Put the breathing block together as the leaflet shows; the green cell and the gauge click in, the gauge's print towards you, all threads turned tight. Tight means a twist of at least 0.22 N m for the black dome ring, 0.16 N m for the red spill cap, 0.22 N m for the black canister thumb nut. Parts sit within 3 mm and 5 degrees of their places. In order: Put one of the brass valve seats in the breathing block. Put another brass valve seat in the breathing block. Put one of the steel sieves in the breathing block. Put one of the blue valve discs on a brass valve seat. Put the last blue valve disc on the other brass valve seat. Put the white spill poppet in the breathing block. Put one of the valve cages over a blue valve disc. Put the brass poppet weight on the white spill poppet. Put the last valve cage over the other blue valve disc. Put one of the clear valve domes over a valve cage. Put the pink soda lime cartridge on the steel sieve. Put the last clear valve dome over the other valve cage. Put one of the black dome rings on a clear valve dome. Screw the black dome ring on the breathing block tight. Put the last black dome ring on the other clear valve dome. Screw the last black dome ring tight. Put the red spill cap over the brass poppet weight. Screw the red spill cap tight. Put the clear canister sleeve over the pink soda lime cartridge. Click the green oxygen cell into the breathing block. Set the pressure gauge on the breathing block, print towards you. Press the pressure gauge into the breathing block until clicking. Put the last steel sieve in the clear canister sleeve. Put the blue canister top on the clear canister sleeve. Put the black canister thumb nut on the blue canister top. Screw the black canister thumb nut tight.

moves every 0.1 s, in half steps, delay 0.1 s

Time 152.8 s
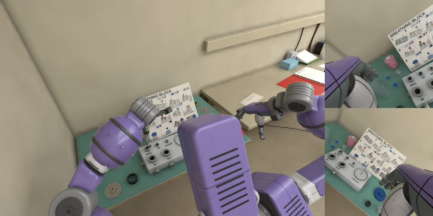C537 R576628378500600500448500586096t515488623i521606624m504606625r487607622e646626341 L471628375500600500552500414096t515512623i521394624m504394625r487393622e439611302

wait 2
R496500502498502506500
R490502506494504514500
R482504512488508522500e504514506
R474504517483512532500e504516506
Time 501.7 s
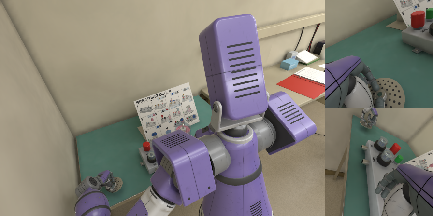C537 R543702420500600501400500509050t515514624i523579625m507579625r490540566e641654418 L423715377526597505520500402007t518469607i518439608m506457567r490459559e453659289

L581454568500516500500m500500497r500499498
L581454568500516500500
L585452570502516498500
L585452570502516498500t500493496m500499499r500499499
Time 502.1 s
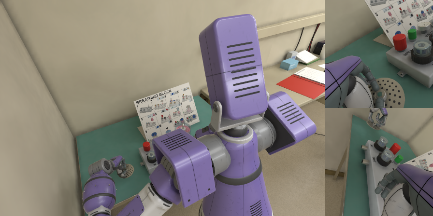C537 R543702420500600501400500509050t515514624i523579625m507579625r490540566e641654418 L439705390525597502510499400007t518469607i518439608m506457564r490458557e448657294

L583454568500516498500
L581454568500516500500e490528578
L581454568502516500500
L581454568502516500500
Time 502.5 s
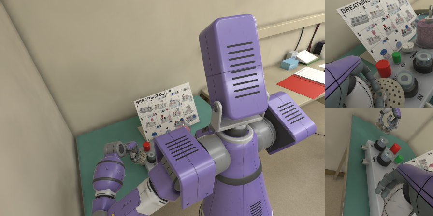C537 R543702420500600501400500509050t515514624i523579625m507579625r490540566e641654418 L456695404526597499498499400007t518469607i518439608m506456563r490457556e444660307

L583450570502516498500
L585452572500516498500
L583454568500516500500
L581454568500516500500
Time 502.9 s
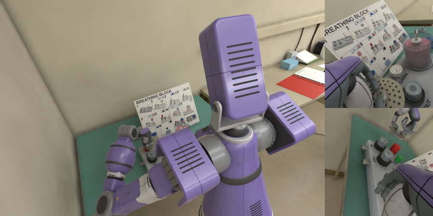C537 R543702420500600501400500509050t515514624i523579625m507579625r490540566e641654418 L473686418526596496487500401007t518469607i518439608m506456563r490457556e445666328

L583452568502516500500
L581454568502516500500
L579456564500516500500
L573460561500514500500
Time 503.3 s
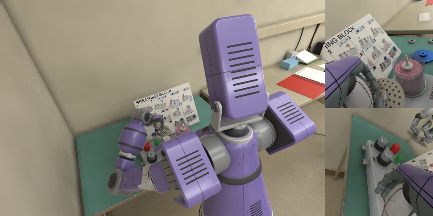C537 R543702420500600501400500509050t515514624i523579625m507579625r490540566e641654418 L490677432525597493475500403007t518469607i518439608m506456563r490457556e449666351

L555482545500512498500
L537504529502508498500
L516512512
L504506504502502500500
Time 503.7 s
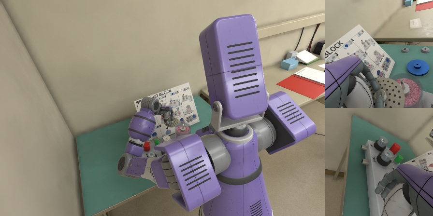C537 R543702420500600500400500509050t515514624i523579625m507579625r490540566e641654418 L502672442525596491467499406007t518469607i518439608m506456563r490457556e456664366

hold
hold
L510504502
L522506504
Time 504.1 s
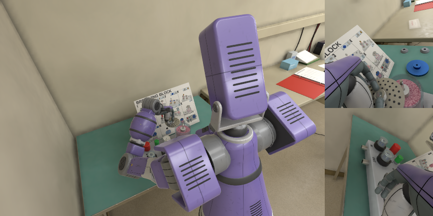C537 R543702420500600500400500509050t515514624i523579625m507579625r490540566e641654418 L502673443525597491466500406007t518469607i518439608m506456563r490457556e456664366

L534510505
L540510505500500498500
L540510505
L540510505
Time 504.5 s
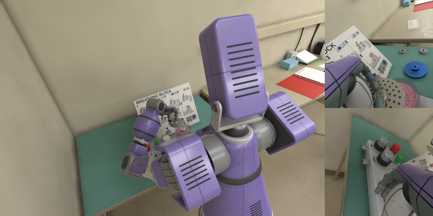C537 R543702420500600500400500509050t515514624i523579625m507579625r490540566e641654418 L508675444525596491466500406007t518469607i518439608m506456563r490457556e459666368

L538514507
L536518507500500498500
L522526504
L510534502
